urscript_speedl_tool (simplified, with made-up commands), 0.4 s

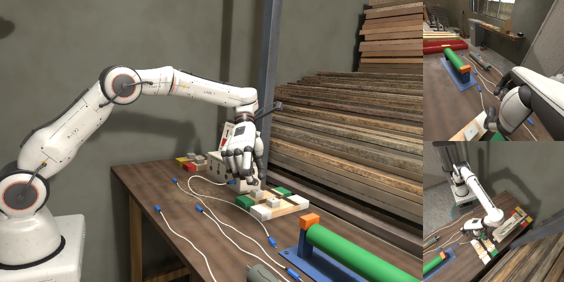R 156 325 825, 33 92 -20, -47 -2 -88, 19, tips 24 38 154, 24 96 157, 9 62 105, -14 57 94, -30 56 85. Base. Camera 443, 1 24 97, 100 -5 0

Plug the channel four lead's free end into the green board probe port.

speedl(in_tool([0.095, 0.127, 0.172, -0.36, 0.06, 0.88]), a=5)
rq_move(219)
set_thumb([0.000, 0.000, 0.000])
set_index([0.000, 0.000, 0.000])
set_middle([0.000, 0.000, 0.000])
set_ring([0.000, 0.000, 0.000])
set_little([0.000, 0.000, 0.000])
set_base([0.000, 0.000, 0.000])
